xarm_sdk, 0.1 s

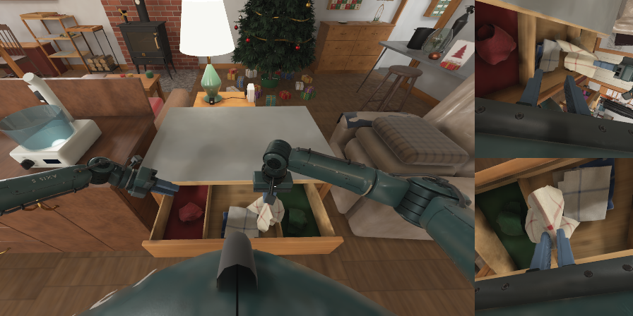R 428 -104 806, 1 -1 -100, 2 100 -1, 11. L 450 219 826, 10 -78 -61, -10 -62 78, 34. Base. Head 0 45. Camera 111 0 1320, 71 0 -71, 0 -100 0
right.set_servo_cartesian([428.2, -104.4, 806.1, -179.2, 0.5, 179.1])
right.set_gripper_position(81)
left.set_servo_cartesian([449.8, 218.7, 825.6, 128.2, -8.3, 1.1])
left.set_gripper_position(263)
base.move(0.0, 0.0, 0.0)
head.move(0.0, 45.1)

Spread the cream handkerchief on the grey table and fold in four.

right.set_servo_cartesian([428.2, -103.9, 818.2, -179.2, 0.5, 179.1])
right.set_gripper_position(46)
left.set_servo_cartesian([449.3, 218.7, 829.1, 128.1, -7.8, 1.1])
left.set_gripper_position(216)
base.move(-0.1, 0.0, 0.0)
